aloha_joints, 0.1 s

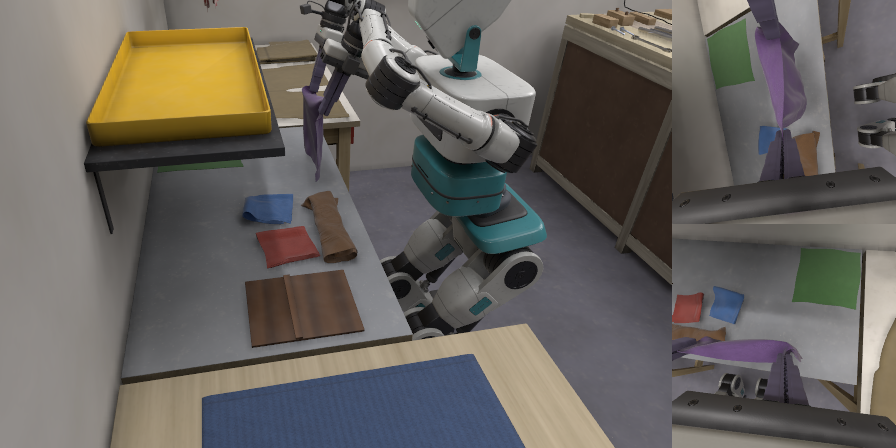R joints 133 69 -92 120 -68 99 -123, 381 -277 230, 31 10 -95, -2 -99 -11, 3. L joints 119 -1 -76 93 95 -99 4, 388 -96 234, 40 -8 -91, -92 1 -40, 2. Torso joints 210. Base. Camera 657 1172 756, -19 -80 -56, -97 22 1
[2.071, -0.018, -1.331, 1.619, 1.664, -1.728, 0.076, 0.02, 2.313, 1.206, -1.599, 2.095, -1.186, 1.731, -2.152, 0.02, 0.210, 0.000, 0.000, 0.000]

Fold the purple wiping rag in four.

[2.033, -0.010, -1.362, 1.610, 1.626, -1.700, 0.046, 0.01, 2.258, 1.206, -1.621, 2.097, -1.242, 1.679, -2.169, 0.00, 0.210, 0.000, 0.000, 0.000]
